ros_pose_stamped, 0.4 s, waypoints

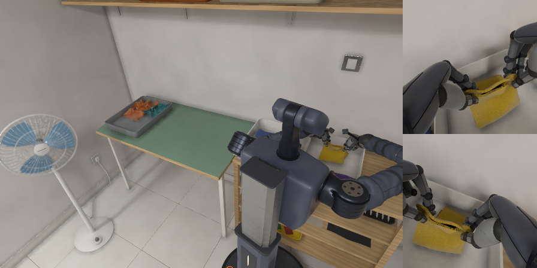R 669 -40 882, 4 37 -93, 97 20 12, 4, tips 14 29 126, 21 49 125, 4 47 126, -12 47 122, -28 49 109. L 646 51 882, 24 -35 -91, -96 -20 -17, 1, tips 14 -34 126, 25 -50 126, 7 -51 127, -10 -43 56, -22 -42 51. Base. Camera -623 -315 1880, 52 61 -60, 71 -70 -9
right_pose: {position: {x: 0.6694, y: -0.0401, z: 0.8824}, orientation: {x: -0.611, y: -0.769, z: -0.160, w: 0.100}}
right_gripper: {position: 0.0040}
right_thumb: {thumb_x: 0.0138, thumb_y: 0.0292, thumb_z: 0.1258}
right_index: {index_x: 0.0209, index_y: 0.0492, index_z: 0.1252}
right_middle: {middle_x: 0.0043, middle_y: 0.0471, middle_z: 0.1255}
right_ring: {ring_x: -0.0120, ring_y: 0.0475, ring_z: 0.1219}
right_little: {little_x: -0.0280, little_y: 0.0491, little_z: 0.1094}
left_pose: {position: {x: 0.6463, y: 0.0512, z: 0.8818}, orientation: {x: 0.746, y: -0.630, z: 0.208, w: 0.059}}
left_gripper: {position: 0.0012}
left_thumb: {thumb_x: 0.0141, thumb_y: -0.0340, thumb_z: 0.1264}
left_index: {index_x: 0.0247, index_y: -0.0498, index_z: 0.1255}
left_middle: {middle_x: 0.0068, middle_y: -0.0508, middle_z: 0.1269}
left_ring: {ring_x: -0.0099, ring_y: -0.0426, ring_z: 0.0559}
left_little: {little_x: -0.0216, little_y: -0.0419, little_z: 0.0506}
base: {forward: 0.0000, left: 0.0000, turn_left: 0.000}

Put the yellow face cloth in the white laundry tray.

right_pose: {position: {x: 0.6794, y: -0.0392, z: 0.8806}, orientation: {x: -0.616, y: -0.766, z: -0.154, w: 0.100}}
right_gripper: {position: 0.0000}
right_thumb: {thumb_x: 0.0159, thumb_y: 0.0466, thumb_z: 0.1209}
right_index: {index_x: 0.0201, index_y: 0.0414, index_z: 0.1221}
right_middle: {middle_x: 0.0045, middle_y: 0.0440, middle_z: 0.1243}
right_ring: {ring_x: -0.0120, ring_y: 0.0483, ring_z: 0.1219}
right_little: {little_x: -0.0280, little_y: 0.0500, little_z: 0.1094}
left_pose: {position: {x: 0.6571, y: 0.0532, z: 0.8798}, orientation: {x: 0.745, y: -0.631, z: 0.208, w: 0.066}}
left_gripper: {position: 0.0000}
left_thumb: {thumb_x: 0.0163, thumb_y: -0.0529, thumb_z: 0.1212}
left_index: {index_x: 0.0223, index_y: -0.0440, index_z: 0.1230}
left_middle: {middle_x: 0.0060, middle_y: -0.0413, middle_z: 0.1225}
left_ring: {ring_x: -0.0106, ring_y: -0.0426, ring_z: 0.0558}
left_little: {little_x: -0.0215, little_y: -0.0418, little_z: 0.0511}
